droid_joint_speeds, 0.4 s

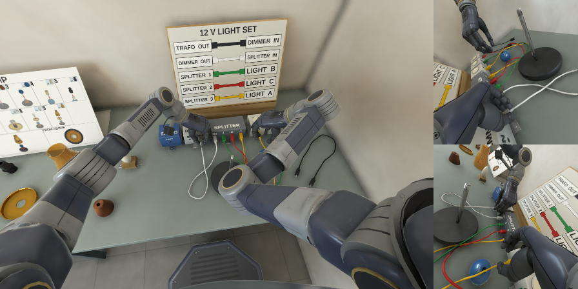R joints -28 45 75 92 -6 -108 -94, 479 -236 115, -1 0 -100, 62 78 0, 28, tips 15 26 124, 24 68 125, 6 68 125, -10 40 66, -21 39 59. L joints 5 57 -60 38 85 -71 -77, 546 -10 44, -6 0 -100, 9 100 0, 5, tips 16 -36 124, 23 -55 126, 5 -57 126, -10 -43 56, -22 -42 51. Torso joints 621. Base. Camera 102 -11 689, 54 -8 -84, -14 -99 0

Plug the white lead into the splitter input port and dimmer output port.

[0.01, 0.01, -0.01, -0.02, -0.01, 0.01, 0.00, 0.71, 0.000, 0.000, 0.000, 0.000, 0.000, 0.000, 0.000, 0.000, 0.000, 0.000, 0.000, 0.000, 0.000, 0.000, 0.000, -0.11, 0.07, 0.06, -0.23, 0.05, -0.01, -0.12, 1.00, 0.000, 0.000, 0.000, 0.000, 0.000, 0.000, 0.000, 0.000, 0.000, 0.000, 0.000, 0.000, 0.000, 0.000, 0.000, 0.000, -0.001, 0.000, 0.000]
